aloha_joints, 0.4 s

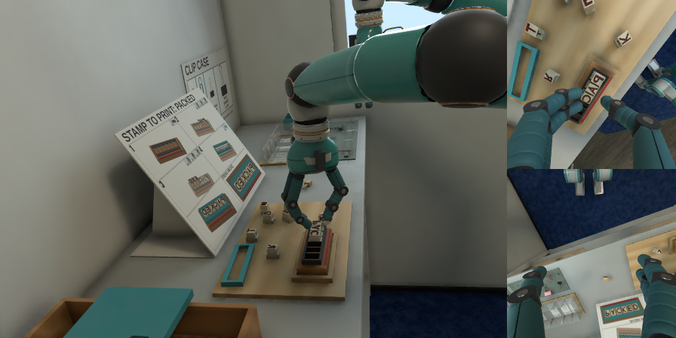R joints 136 44 -77 88 112 -97 -14, 480 0 222, 0 0 -100, 0 100 0, 126, tips 0 -75 146, 12 74 147, -12 74 147. L joints 127 92 -100 109 -78 77 -96, 494 340 83, 5 1 -100, -73 -69 -4, 25, tips 0 22 145, 12 -21 146, -12 -20 147. Torso joints 373. Camera 194 975 446, 51 -78 -35, -86 -50 -15
[2.212, 1.610, -1.750, 1.901, -1.365, 1.344, -1.674, 0.20, 0.000, 0.022, 0.145, 0.012, -0.021, 0.146, -0.012, -0.020, 0.147, 2.382, 0.761, -1.337, 1.533, 1.962, -1.697, -0.241, 1.00, 0.000, -0.075, 0.146, 0.012, 0.074, 0.147, -0.012, 0.074, 0.147, 0.373]

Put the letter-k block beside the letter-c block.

[2.246, 1.353, -1.774, 1.793, -1.291, 1.327, -1.301, 0.20, 0.000, 0.022, 0.145, 0.012, -0.021, 0.146, -0.012, -0.020, 0.147, 2.381, 0.760, -1.338, 1.533, 1.961, -1.696, -0.240, 1.00, 0.000, -0.075, 0.146, 0.012, 0.074, 0.147, -0.012, 0.074, 0.147, 0.373]
